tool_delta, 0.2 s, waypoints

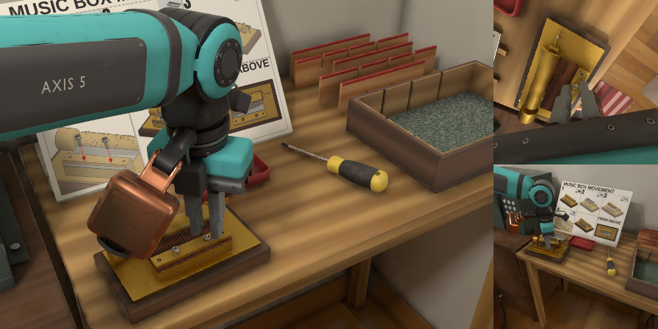R -57 446 522, 1 100 0, 96 -1 -28, 15. Camera 524, -1 56 83, 100 2 0

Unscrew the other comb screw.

R500499509501500500500
